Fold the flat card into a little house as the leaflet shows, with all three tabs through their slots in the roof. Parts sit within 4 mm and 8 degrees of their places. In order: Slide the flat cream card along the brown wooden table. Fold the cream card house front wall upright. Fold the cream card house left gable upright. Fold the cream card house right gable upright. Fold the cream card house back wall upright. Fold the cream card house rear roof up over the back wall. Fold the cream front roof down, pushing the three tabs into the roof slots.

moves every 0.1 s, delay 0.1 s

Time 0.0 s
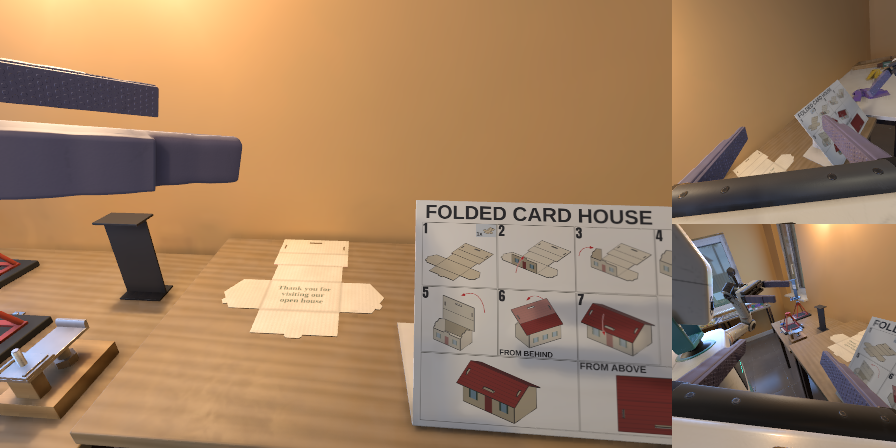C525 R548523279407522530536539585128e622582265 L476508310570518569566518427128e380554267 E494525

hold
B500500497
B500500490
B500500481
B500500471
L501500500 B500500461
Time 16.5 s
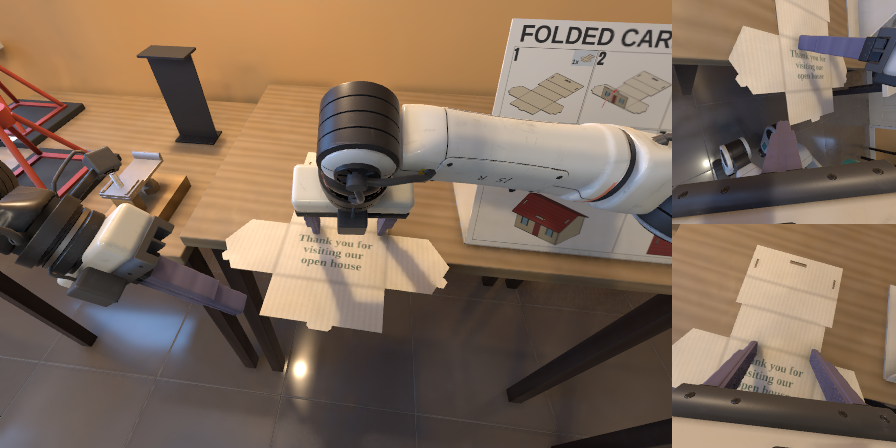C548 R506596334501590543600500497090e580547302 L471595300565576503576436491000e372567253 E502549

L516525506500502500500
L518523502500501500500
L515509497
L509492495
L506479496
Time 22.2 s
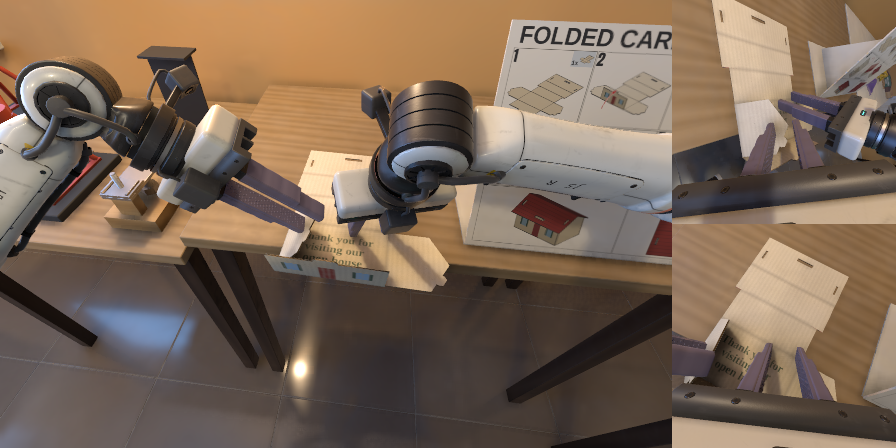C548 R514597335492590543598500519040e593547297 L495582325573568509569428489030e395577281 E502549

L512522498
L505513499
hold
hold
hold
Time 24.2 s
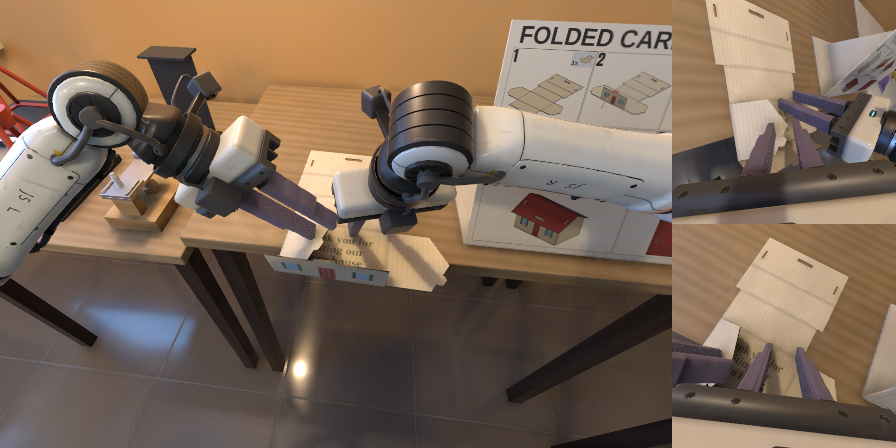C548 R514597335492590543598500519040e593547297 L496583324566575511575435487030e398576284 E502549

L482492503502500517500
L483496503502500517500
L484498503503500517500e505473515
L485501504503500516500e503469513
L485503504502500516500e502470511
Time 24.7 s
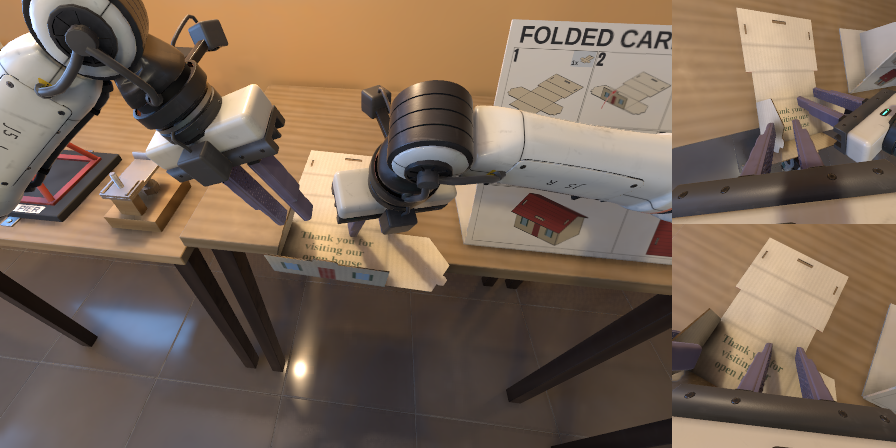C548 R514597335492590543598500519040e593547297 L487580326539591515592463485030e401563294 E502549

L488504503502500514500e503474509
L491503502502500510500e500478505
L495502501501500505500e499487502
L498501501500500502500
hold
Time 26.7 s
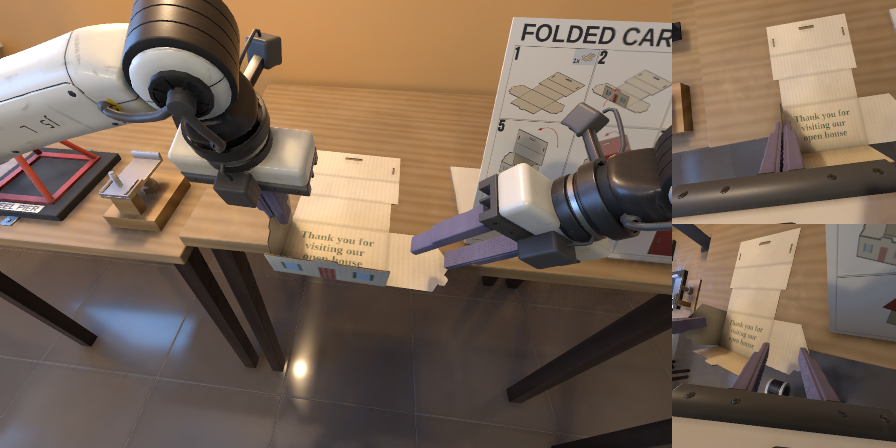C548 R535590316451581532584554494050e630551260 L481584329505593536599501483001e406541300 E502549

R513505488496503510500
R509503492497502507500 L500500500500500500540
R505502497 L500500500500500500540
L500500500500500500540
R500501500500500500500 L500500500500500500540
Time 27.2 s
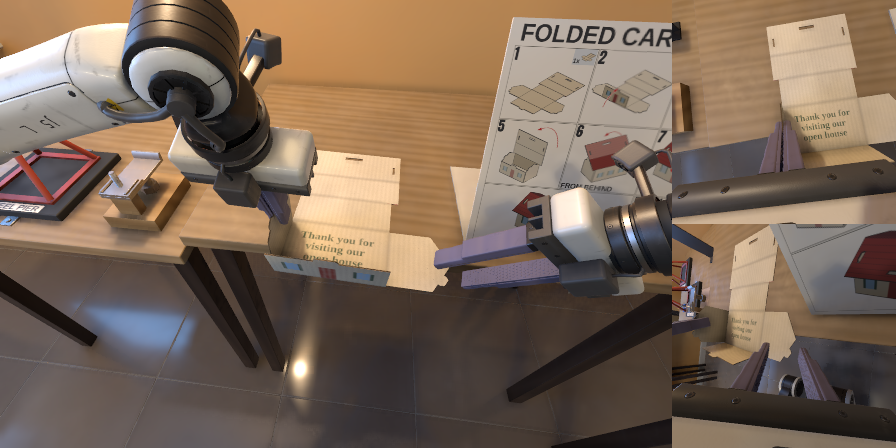C548 R541592311442575531576564487050e637547242 L482584329505593536599501483001e406541300 E502549

R500500500 L500500500500500500540
L500500500500500500527
hold
hold
hold
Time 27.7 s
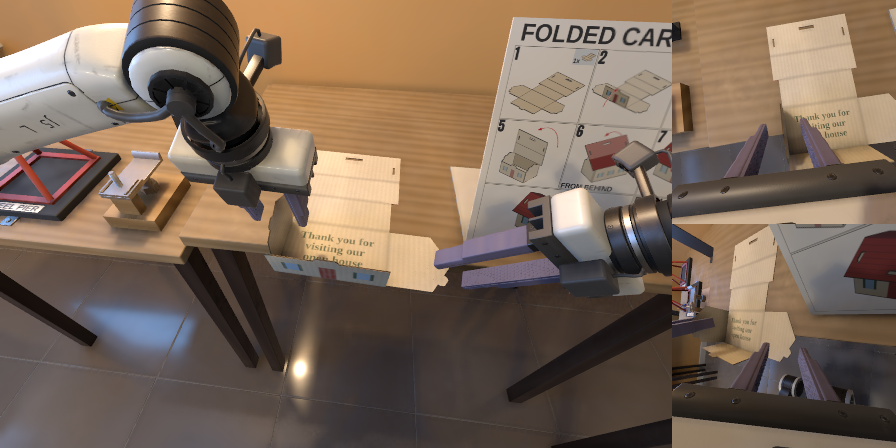C548 R541592311442575531576564487050e637547242 L482584329505593536599501483056e406541300 E502549

hold
hold
hold
L500500499
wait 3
R494509503 L501509504
R487518507 L502518509499500500500
R483521510 L503524513
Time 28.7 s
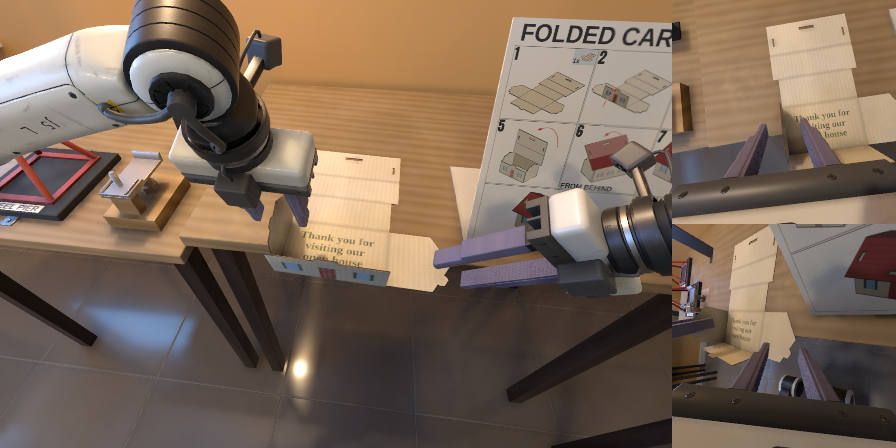C548 R540594312442575531576564488050e637548243 L482586330505593536599501483056e406542300 E502549

R483515509e492512520 L503525513499500500500
R489494506 L502521511
R495473503500500500490 L501515507
R494465503 L501507503500500499500
R490466507500500499480 L500505501
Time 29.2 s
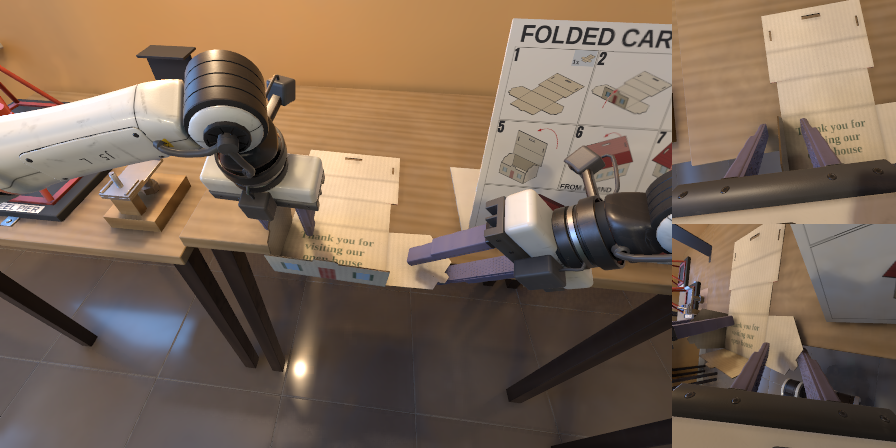C548 R533595316442575531576564487050e634552252 L483597335505594534599500483055e407547300 E502549

R484470513
R478475515
R471482514500500502500
R466488511501500506500
R463498508502500508500
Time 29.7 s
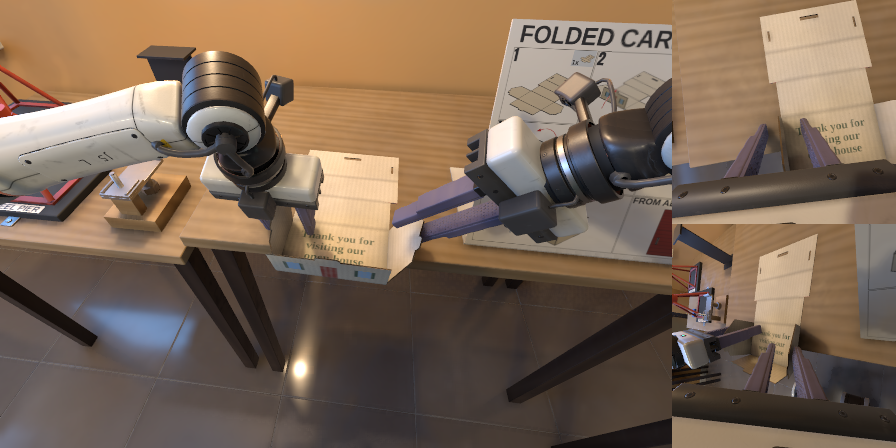C548 R523580321442575530576564487030e626552268 L483597336506594534599499483056e406548300 E502549

R464508507502500509500e485513514
R468518506501500506500
R473523505501501504500
R481524503
R489521502
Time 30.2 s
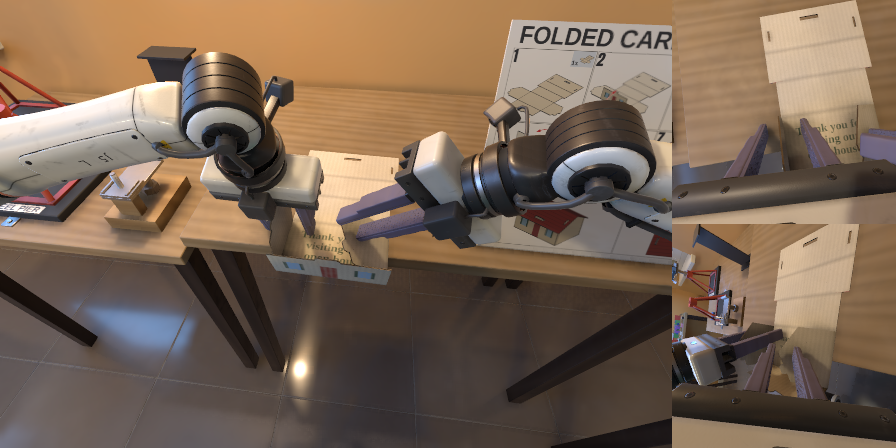C548 R505585325433567532568573489030e617560276 L483597336507594534599499483056e406548300 E502549

R495513501
hold
hold
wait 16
R500500501
R504491500499500497500
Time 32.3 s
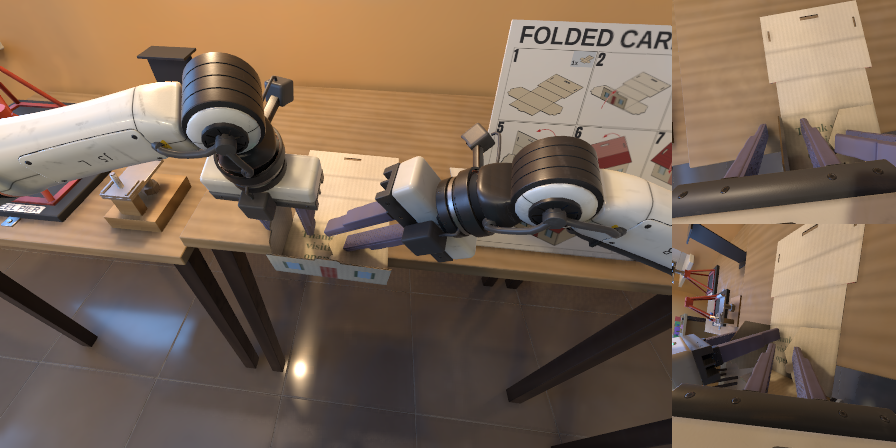C548 R502591325433567533567573489030e615563277 L483597336507594534599499483056e406548300 E502549

R509482499499500494500
R514479498498500489500
R518481497497499486500
R518486498497499484500
R518491498497500483500
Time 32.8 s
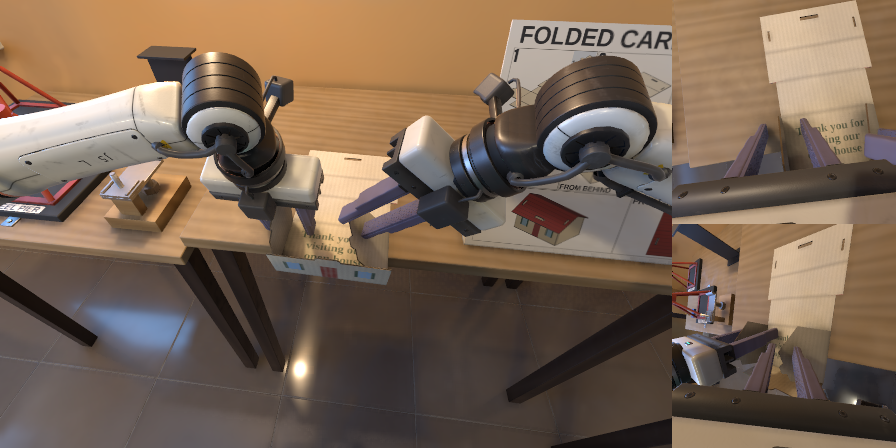C548 R509582324446578530579560487030e614554282 L483597336507594534599499483056e406548300 E502549

R516495497497500483500
R516498498497500483500
R516502498497500484500
R515503498497500484500
R512504498498500486500
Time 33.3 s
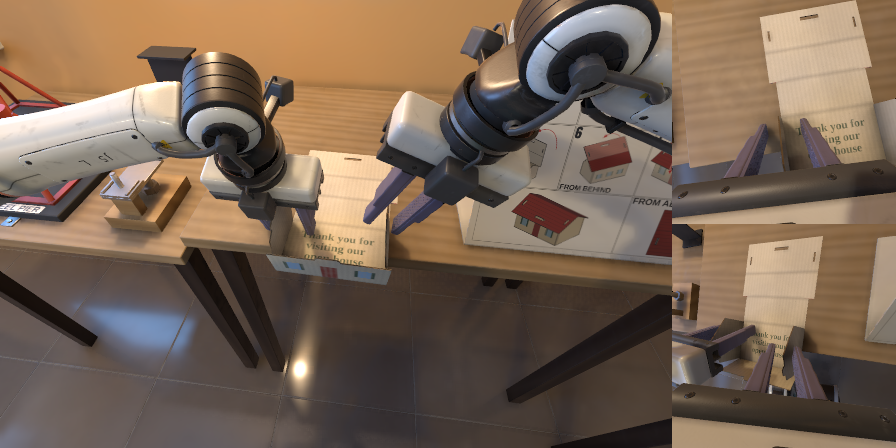C548 R518580323472593526593532485030e606543290 L483597336507594534599499483056e406548300 E502549

R509503499498501489500
R505502500499501494500
Re499495502
hold
hold
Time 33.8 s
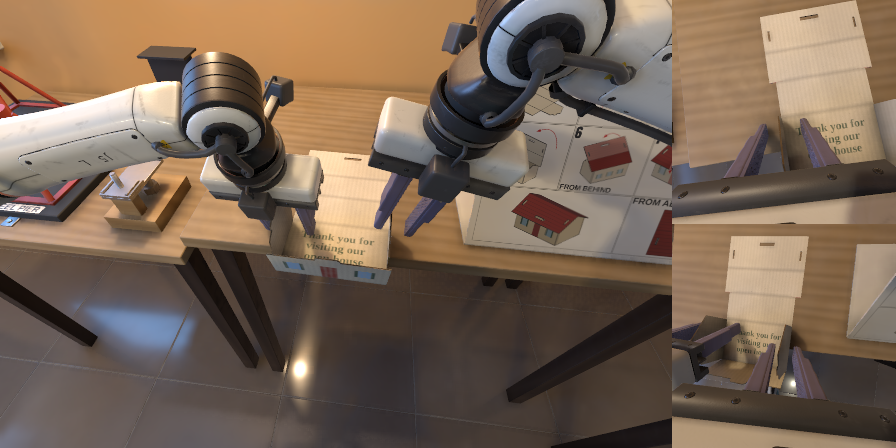C548 R521581322486596524597519483030e601539294 L483597336507594534599499483056e406548300 E502549

L498494497
L497481493
L497465489
R500500500 L495456485500500501540
R501502501502500497500 L494452485500501500540
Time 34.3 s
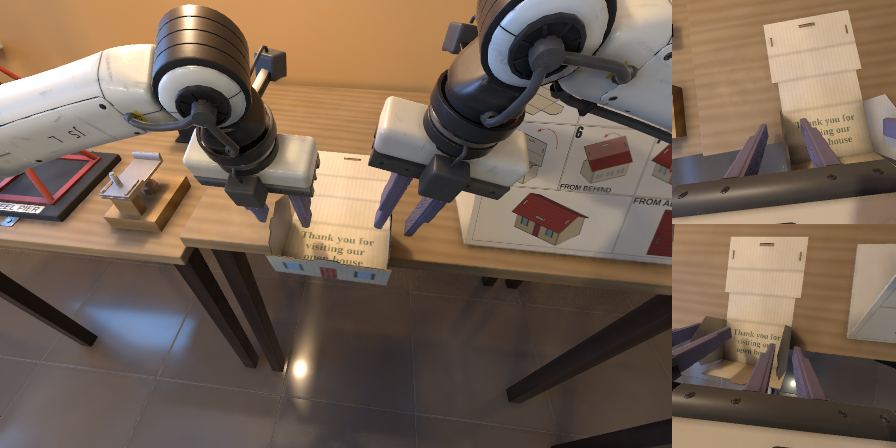C548 R521581322485596524597519483030e601538293 L482587332506594534599500484056e406544300 E502549

R501505501504500493500 L492455487500503499540e488458492
R501506501506500489500 L487470495501508498540e474463483
R502507501507500487500e482485509 L482486503502514496540
R501506502506500489500e484483507 L480496507503517494500
R501504501504500492470e489484504 L480499509503517494500
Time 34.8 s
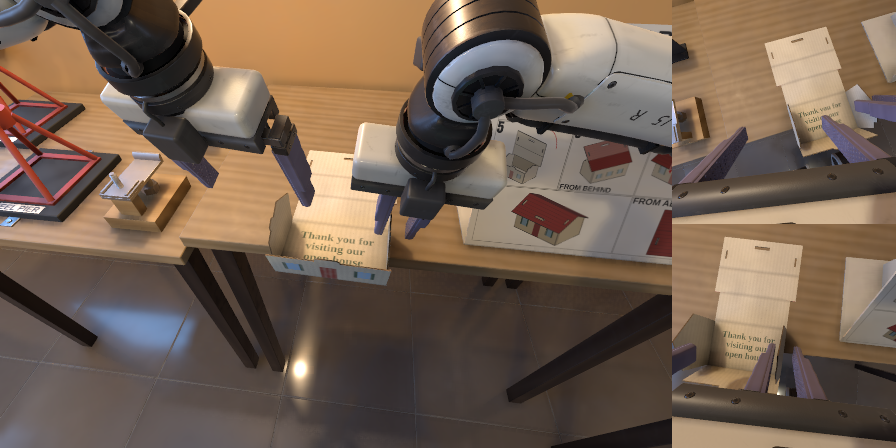C548 R521584323501595533599504485030e595535296 L475570329515593535595496468127e396530294 E502549

R501503500502500496500 L481500509503517495500
L481500509503517495500
L480500508504517494500
L480499508504517494500
L481499508503516495500
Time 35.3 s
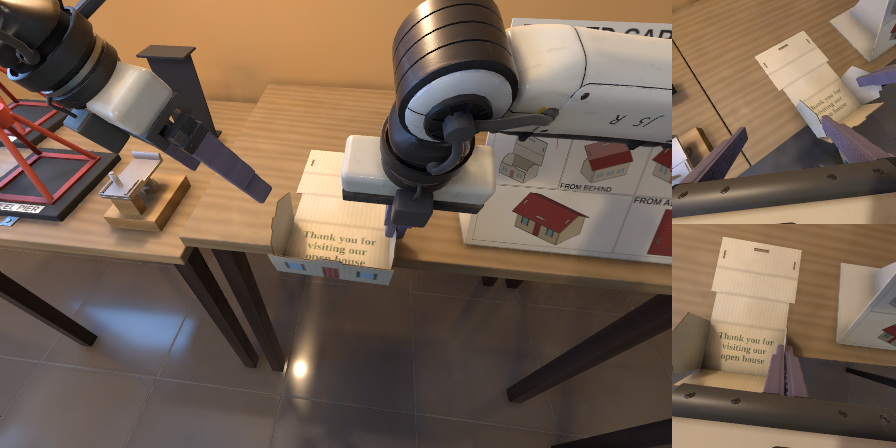C548 R522585323506593535599500485002e592530297 L464570334536587532579489440127e380537279 E502549

L483499508503515496500
L486500506503512497500
R500500500500500500539 L489500504502508497500
L494499502501504498500
hold
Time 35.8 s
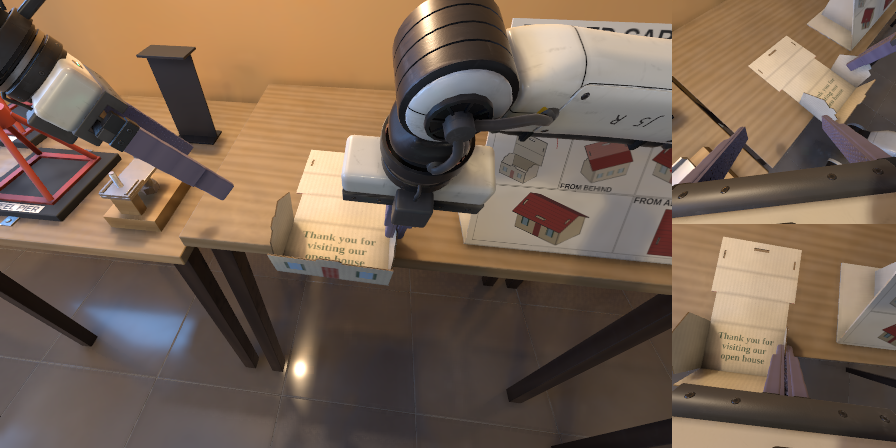C548 R522585323506593535599500485002e592530297 L456569337549583527563487423127e374541270 E502549

hold
hold
hold
hold
hold
R500490496e499486498
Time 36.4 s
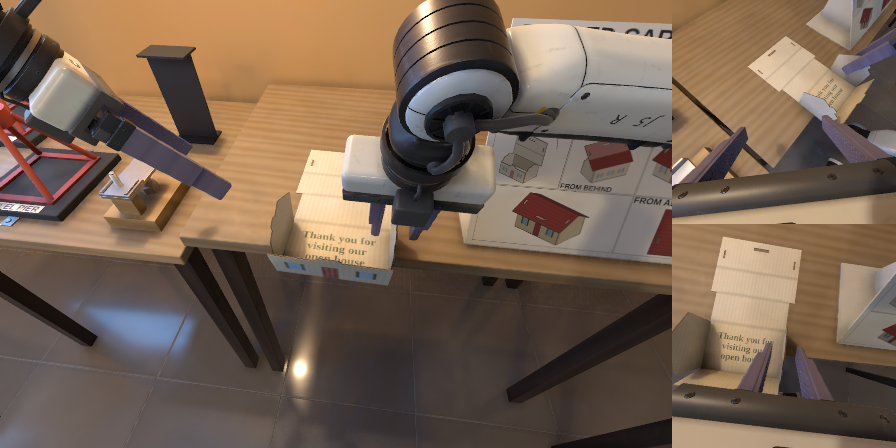C548 R522585323506593535599500485041e592530297 L456569337549583526563487423127e373541270 E502549

R498478492e499475497
R494467489e494464495 L500500500
R487465489e487463496
R471476496500501500500e471476504
R456490504e456487510
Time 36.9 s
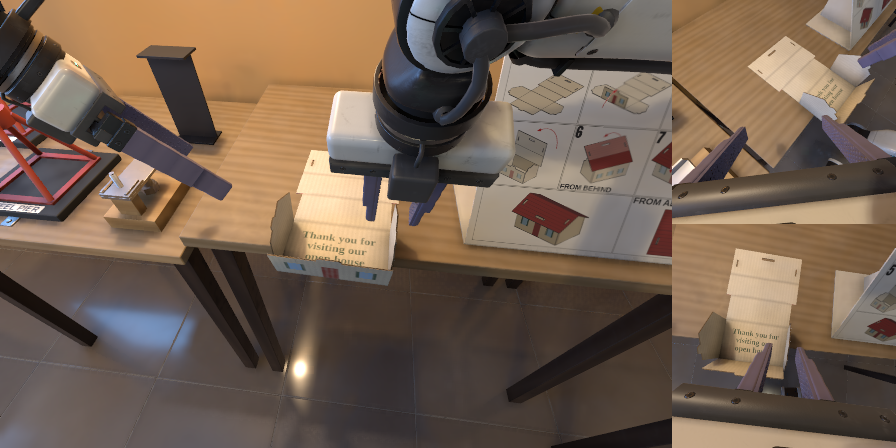C548 R517571319506593536599500485041e590517296 L456569337549583526563487423127e373541270 E502549

R449499508
R449500508
R451500508
R455500508
R464501506
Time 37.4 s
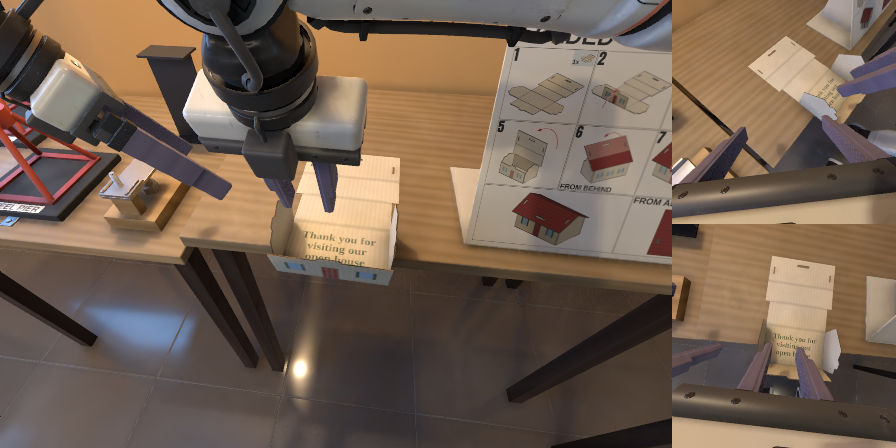C548 R491570322507594535599499484041e564513300 L456569337549583526563487423127e374541270 E502549

R475501505
R487500503
hold
hold
hold
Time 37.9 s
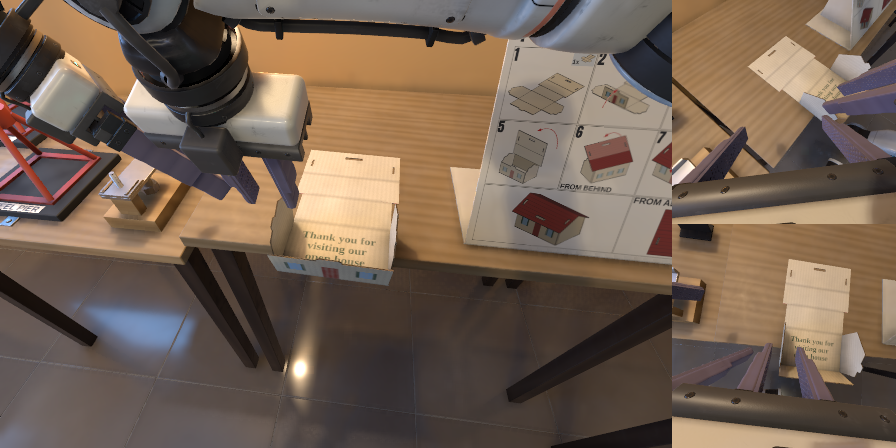C548 R482570324506593535599500484041e552513299 L457569337549583526563487423127e374541270 E502549

R501510503500499501490 L503502503501504499500
R502520506 L505505506502508498500
R502527509500500500500 L508507508502512497500
R501527509 L510508510502514496500
R501523508 L511509512503516495500
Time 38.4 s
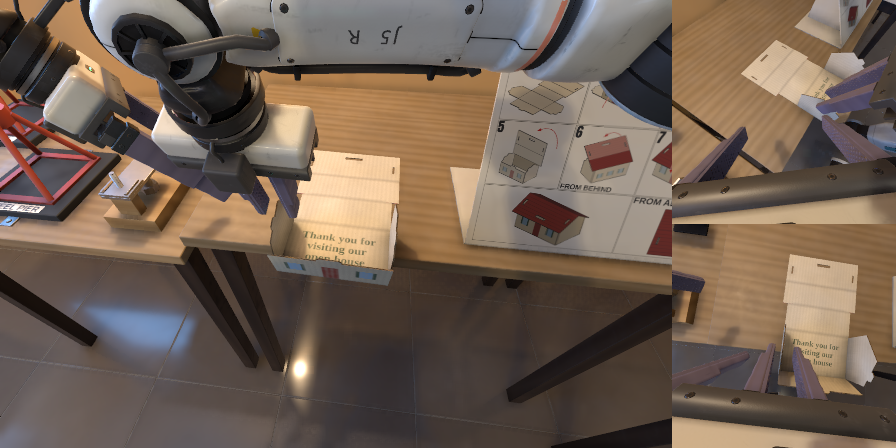C548 R482579327505593535599500484031e554517301 L459571339555581521551487415127e375542272 E502549

R502517506500500500470 L511510512504516494500
R501509503 L511509512504516494500
L511509512503516495500
R500501500 L511509512503517495500
L510509511504517495500
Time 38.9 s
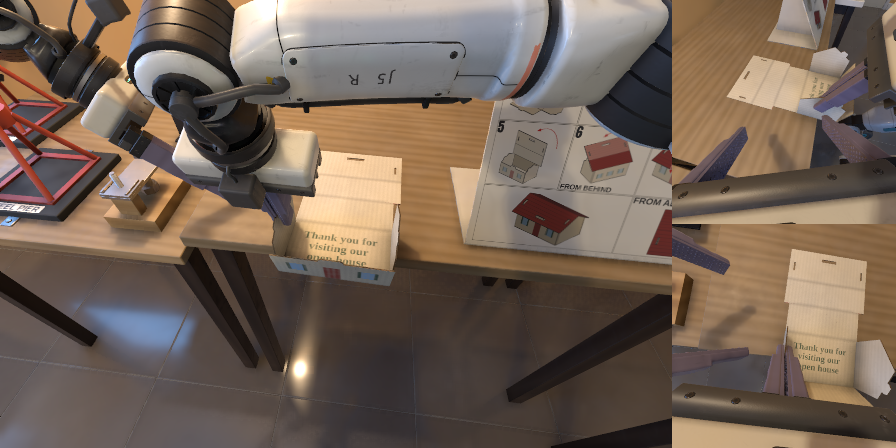C548 R483584329505593536599500484002e554520302 L465577346568573506521489403127e381548279 E502549

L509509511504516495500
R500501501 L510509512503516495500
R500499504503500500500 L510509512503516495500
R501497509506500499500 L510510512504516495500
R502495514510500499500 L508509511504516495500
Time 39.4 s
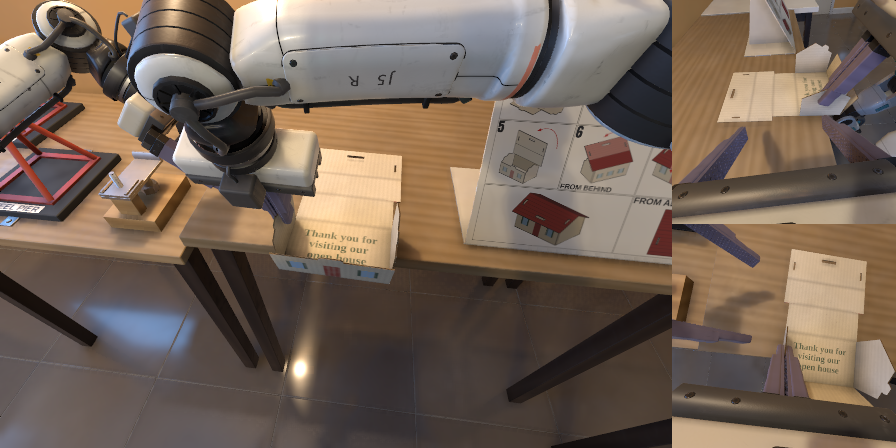C548 R483584330506592538599500484002e554520302 L470581352574566488489494401127e393553290 E502549

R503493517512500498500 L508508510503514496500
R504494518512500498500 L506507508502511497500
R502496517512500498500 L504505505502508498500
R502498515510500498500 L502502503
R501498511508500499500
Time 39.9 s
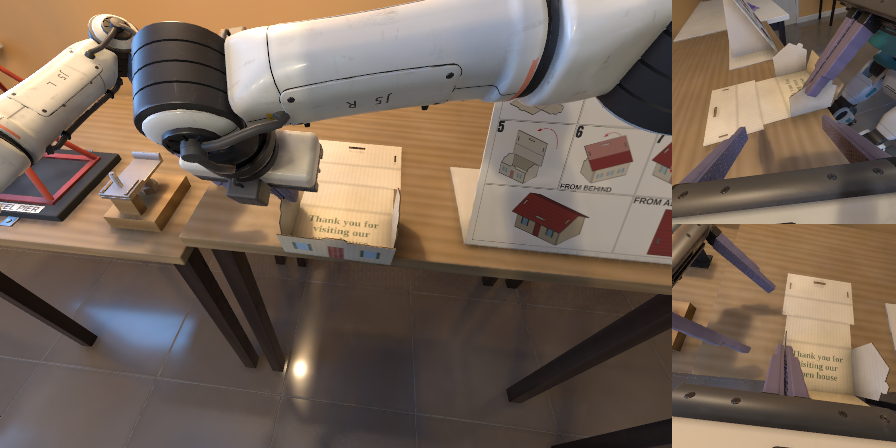C548 R484581339509582556599500485002e553517301 L474585356574562474468500405127e408552300 E502549

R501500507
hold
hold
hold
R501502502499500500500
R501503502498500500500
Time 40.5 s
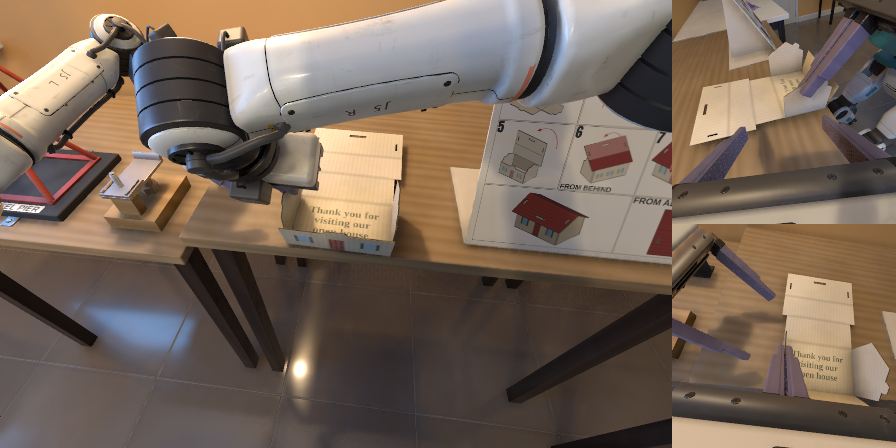C548 R484581341509579560599501485002e553517301 L474585356574562475468500405127e409552300 E502549

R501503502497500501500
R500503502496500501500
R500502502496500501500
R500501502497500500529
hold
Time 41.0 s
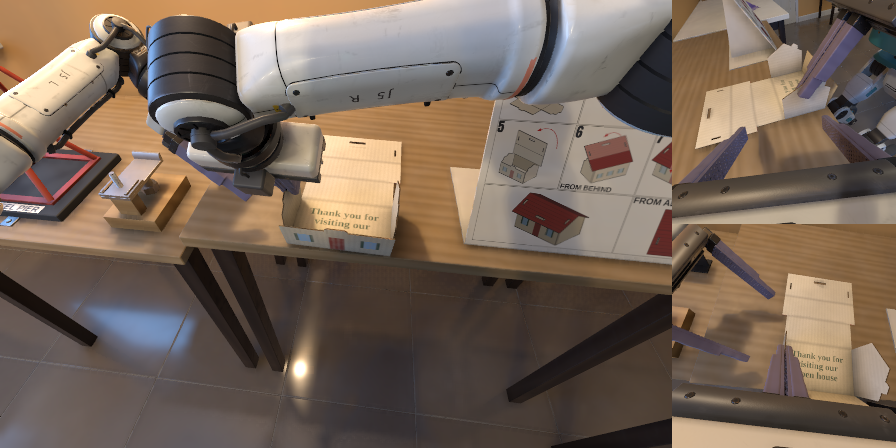C548 R484582342508583555599501485002e554518301 L474585356574562475468500405127e408552300 E502549

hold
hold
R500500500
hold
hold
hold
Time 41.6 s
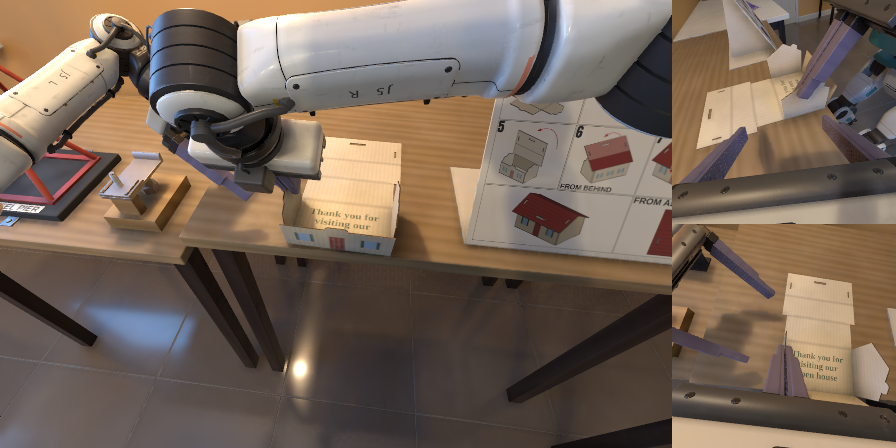C548 R485582343508584554599500485010e554518301 L474585356574562475468500405127e408552300 E502549

hold
hold
R500500500499500501500
R500502499497500501500
R500503499495500501500
R500504499493500501500
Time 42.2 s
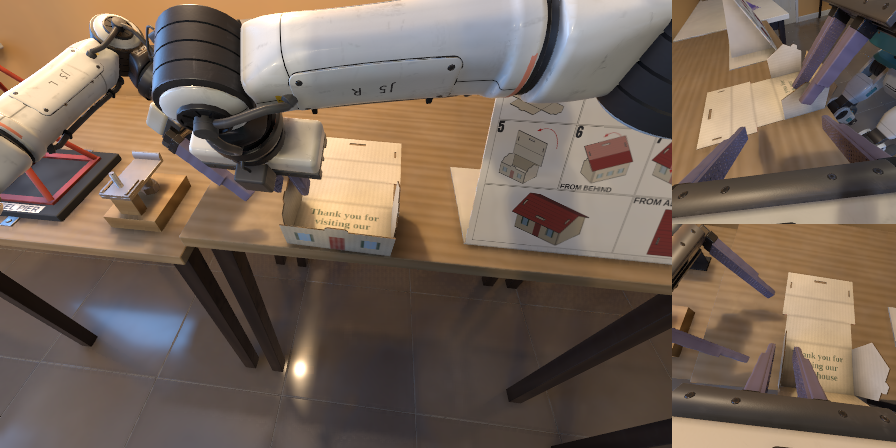C548 R485582342507585552599501485031e554518301 L474585356574562475468500405127e408552300 E502549

R500504499492500501500
R500504498492500501500
R501503498492500501500
R501503499493500501500
R501503499495500501500
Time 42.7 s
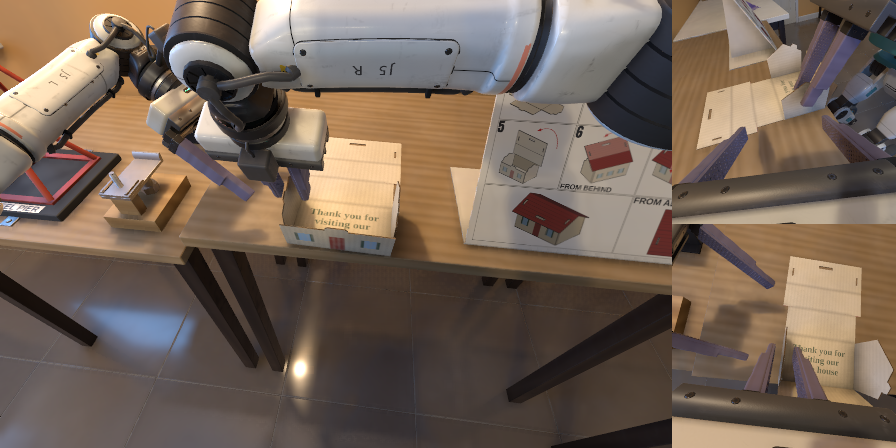C548 R485584342506591540599500485031e555521302 L474585356574562475468500405127e409552300 E502549

hold
R500500500499500500500
hold
hold
R500500500500500500470
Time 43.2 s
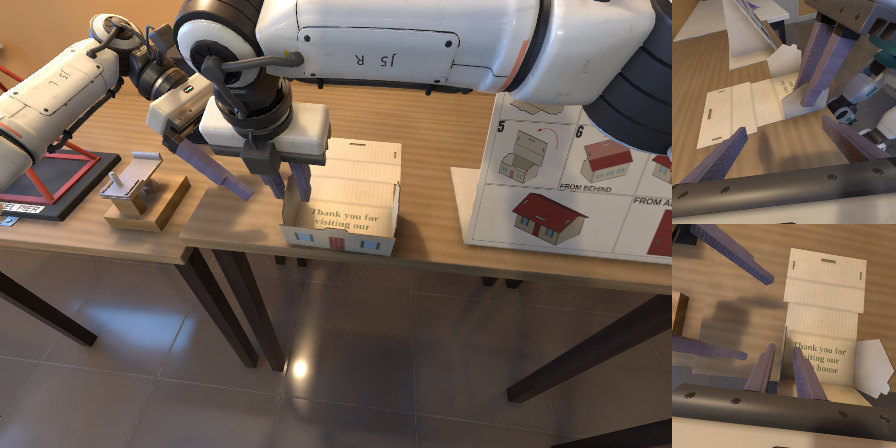C548 R485585341505593535599501485031e555522302 L474585356574562475468500405127e408552300 E502549

hold
hold
hold
hold
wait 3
R500500500501500500500
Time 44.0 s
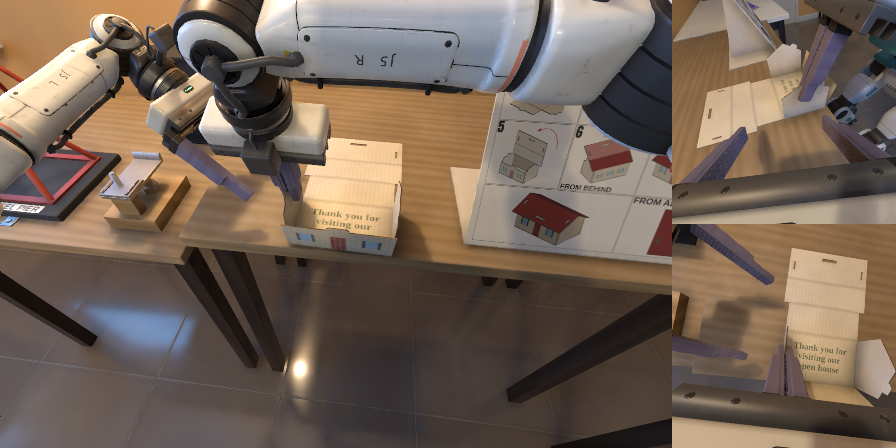C548 R485585341505593535599500485002e555522302 L474585356574562475468500405127e408552300 E502549

R500499500503500499500
R500497500506500499500
R500496500509500499500
R500494500512500498500
R499495500513500498500
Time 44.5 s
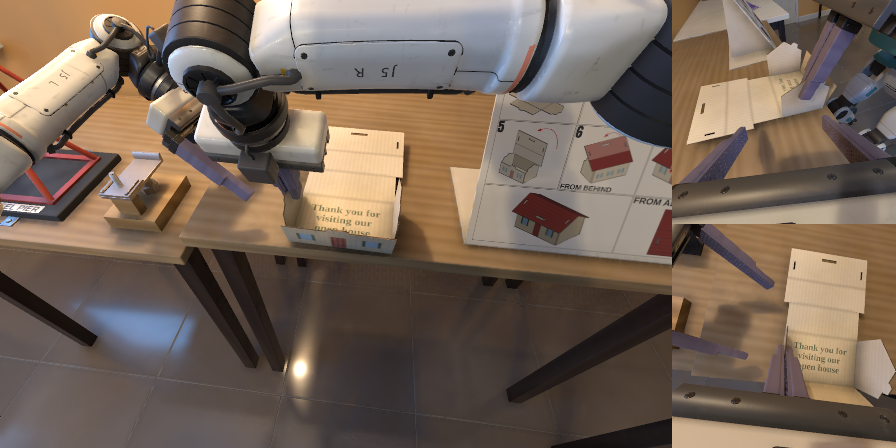C548 R485583341506589545599501485002e555520302 L474585356574562475468500405127e408552300 E502549

R499496500512500498500
R499497500510500498500
R500498500507500499500
R500499500504500500500
hold
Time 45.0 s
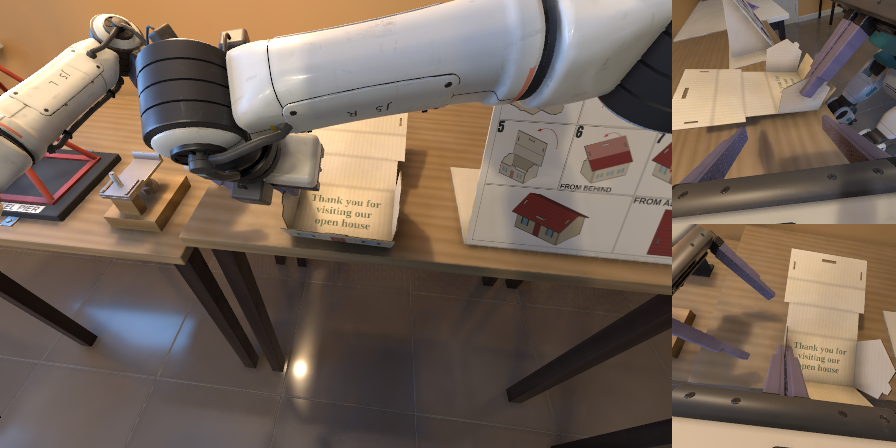C548 R485581341509579560599501485002e553517301 L474585356574562475468500405127e409552300 E502549

hold
L506506498
L513511495
L519516493
L521517494
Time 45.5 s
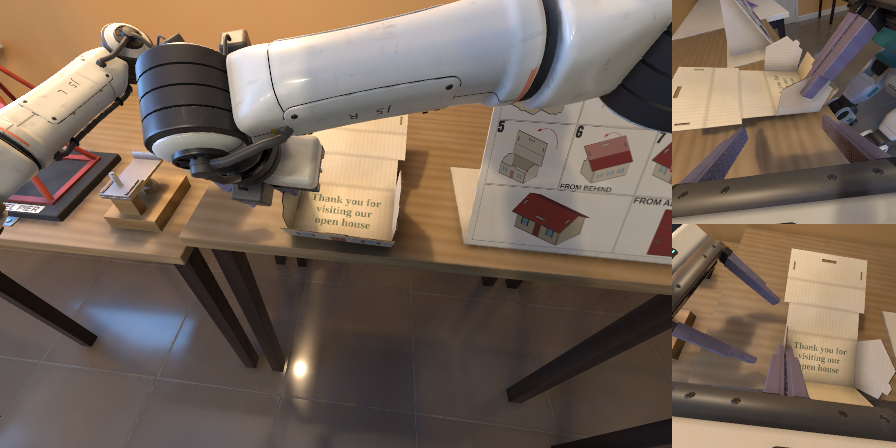C548 R485581341509579561599501485002e553517301 L478588355574562475468500405127e408554300 E502549

L520516494500501499500
L516512495
R500502503495500500500 L509504497500500500500
R501504506490500501500 L503496499
R501506507488500502500
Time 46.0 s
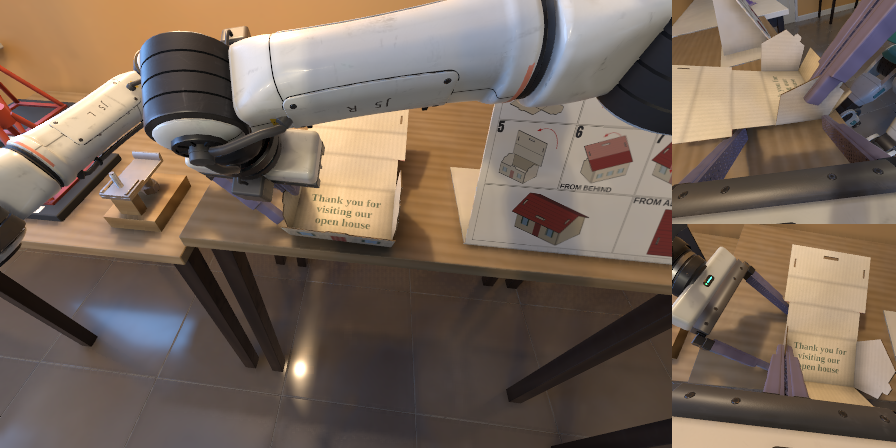C548 R485582342509582557599500485002e553517301 L485594353574562474468500405127e410559300 E502549

R501506506487500502500
R501507506487500502500 L500498499
R500508504488500502500 L500496497
R499506502492499502500 L499492493
R499505499495499501500 L498489490e486496494
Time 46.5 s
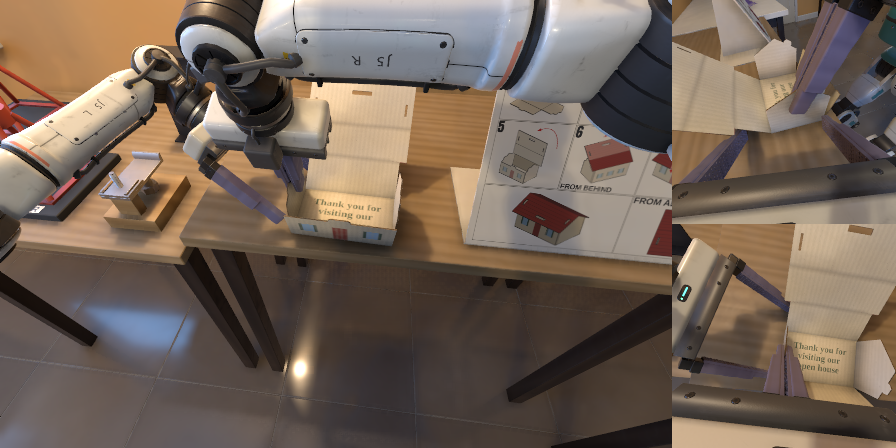C548 R486584346506592539599500484002e554521302 L485593351574562474468499405127e409558299 E502549

L498489485
L498493483501500499500
L499499487500497497500
L501505491499495496500
R499503500 L503510494499493497500
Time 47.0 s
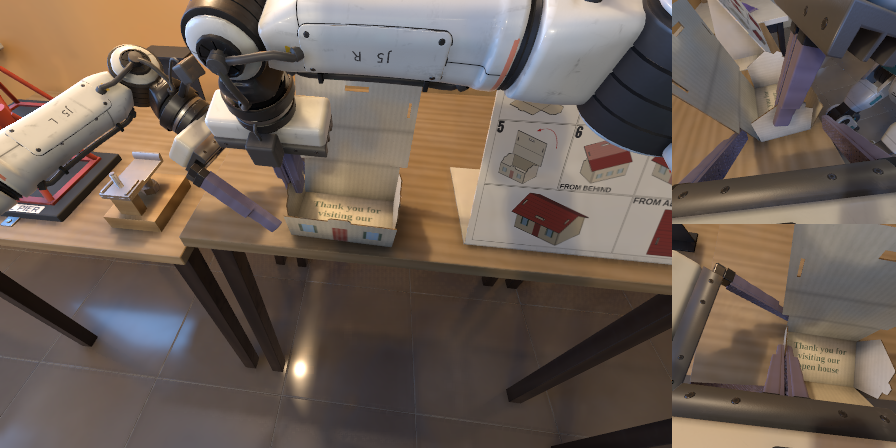C548 R485585346506593536599500484002e554522302 L485590345577560477471500404128e400559294 E502549

L504510494499492498500
R499502500500500500500 L506508496499493498500
L508507498499494499486
L507505501
L503502503500499500472
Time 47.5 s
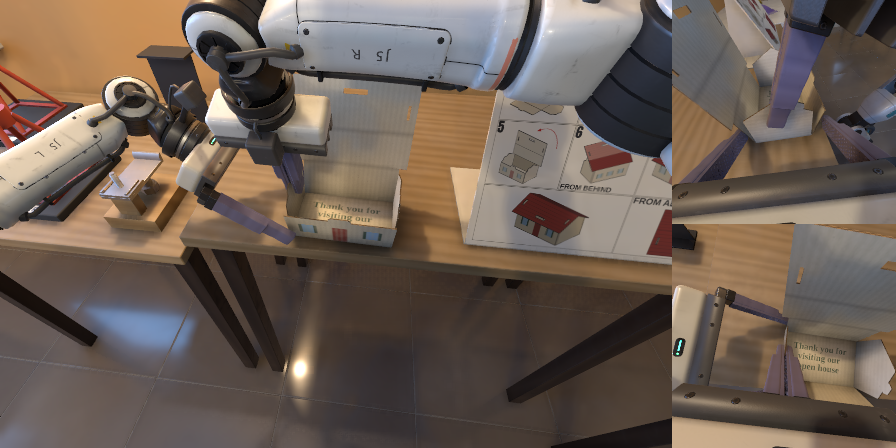C548 R485585346506594535599500484002e554522302 L488593343581557487485500401128e394563288 E502549

L501500504
hold
L500501501
R499502500501500500535 L500501501
hold
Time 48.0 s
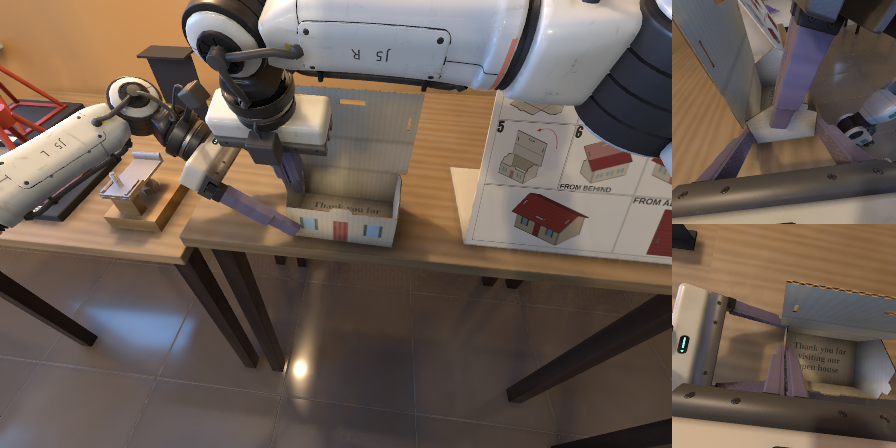C548 R485585346506594535599500484002e554522302 L488594344581557487484500401101e395563289 E502549

hold
hold
hold
hold
hold
hold
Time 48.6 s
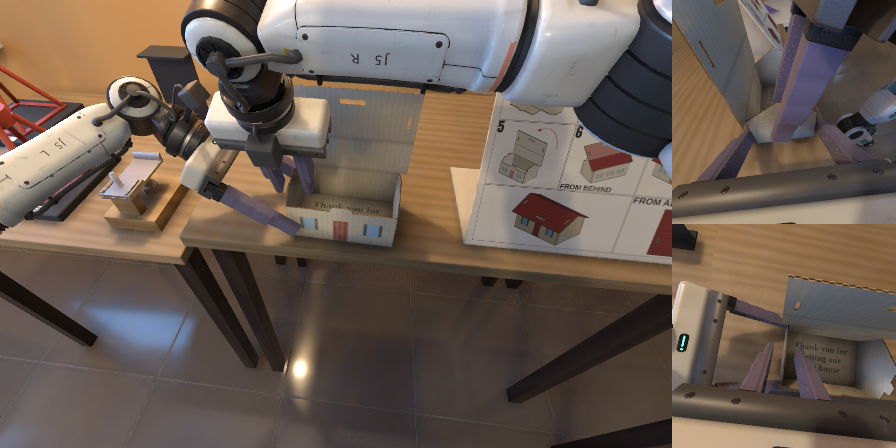C548 R485585346506593536599500484037e554522302 L488594344581557487484500401101e395563289 E502549

R501488497
R501476493500500500524
R503463491
R507455492501500500500
R515451497503500499500
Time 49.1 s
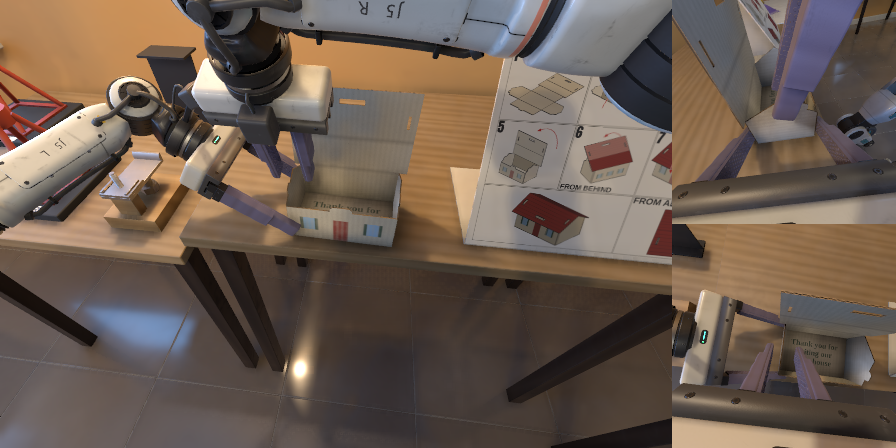C548 R486573343505593536599500484042e555517301 L488594344581557487485500401101e395563289 E502549

R522452502505500499500
R526453506506500499500
R527455510506500499500
R527463520505500498500
R527473531504500499500
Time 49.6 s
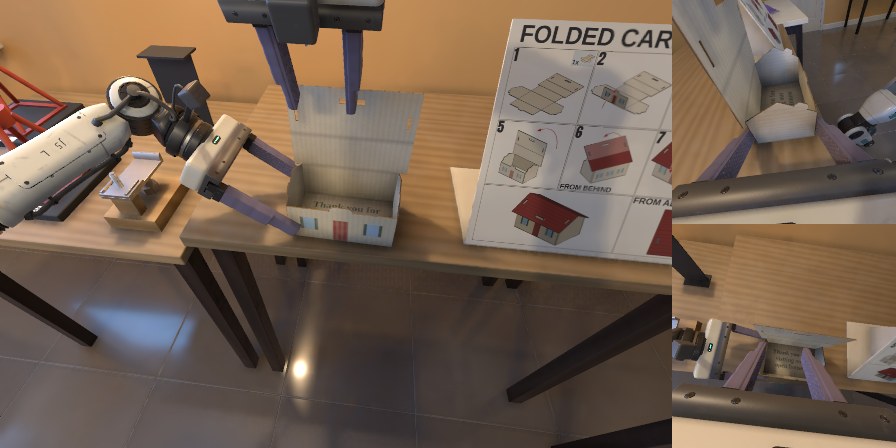C548 R499547346506589545599501485061e564505297 L488594344581557487485500401101e395563289 E502549

R524489538
R519504539
R512521527
R505531509
R499526489
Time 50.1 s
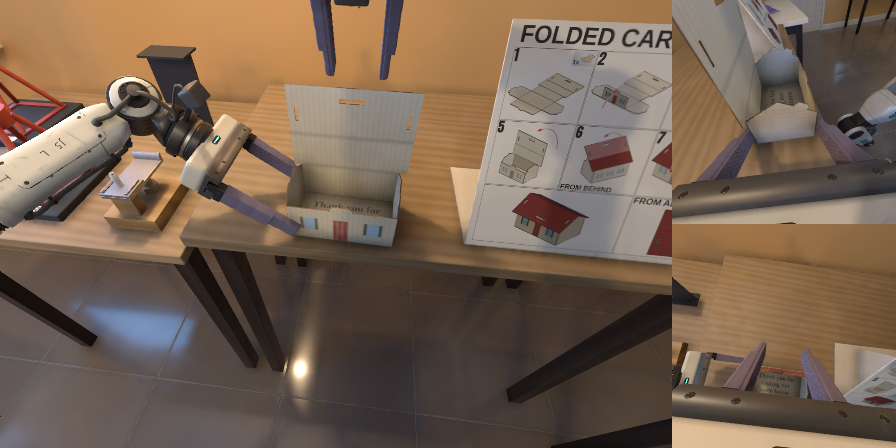C548 R509548362507588547599500485061e569506297 L488593344581557487485500401101e395563289 E502549

R496516474
R495509466
R494507463
R494510464
R494514465
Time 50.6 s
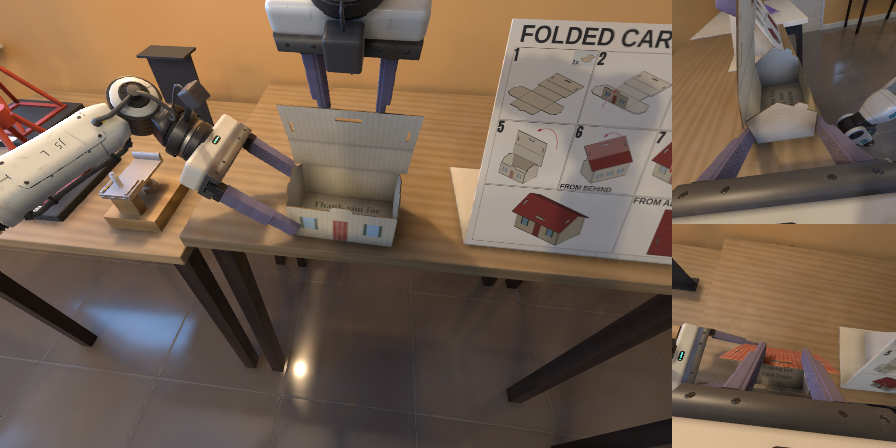C548 R506556347507587548599500485061e574509297 L488593344581557487484500401101e395563289 E502549

R495520468
R496525471e499503501
R496529476
R497530482
R498527489
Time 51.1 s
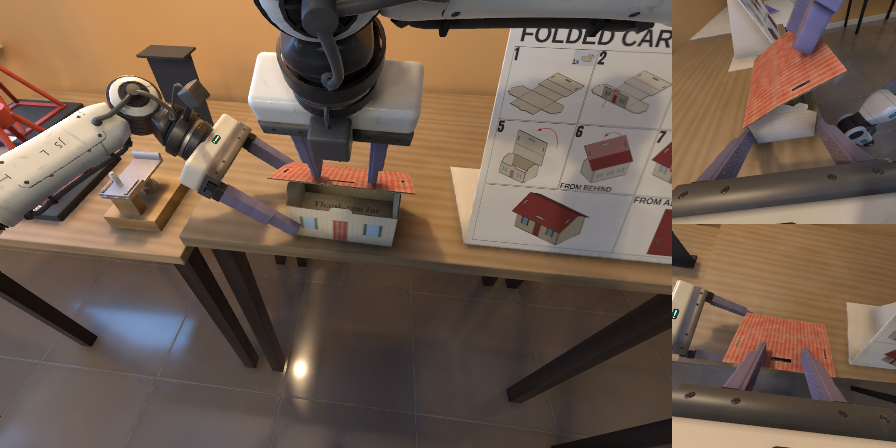C548 R504568331507587548599500485061e574510298 L488593344581557487484500401101e395563289 E502549

R499522495 L500501500500500501503
R499517498
R500512500500500500500
R500507501
hold
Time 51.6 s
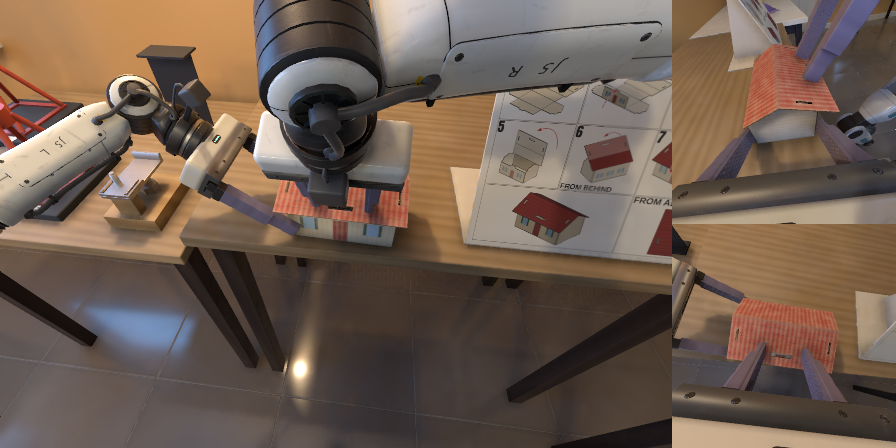C548 R504577329507587548599500485061e574515300 L488594344581558487484500401104e395563289 E502549

hold
hold
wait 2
R500502501
R500505501
R500507502
